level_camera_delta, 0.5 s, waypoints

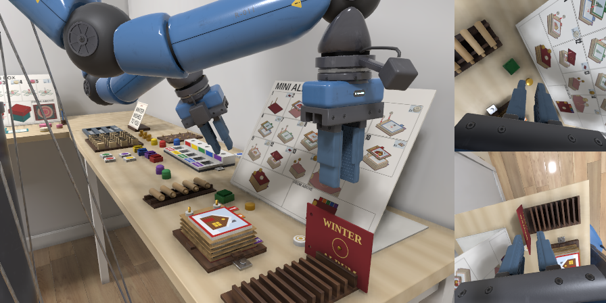R 146 147 420, 2 100 -1, -88 1 -47, 24. L -14 174 703, 40 89 21, 92 -37 -16, 18. Base. Camera 317, 0 26 97, 100 2 0

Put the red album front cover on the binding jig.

R517518506480495491491 L499475558528543473540 B500500500
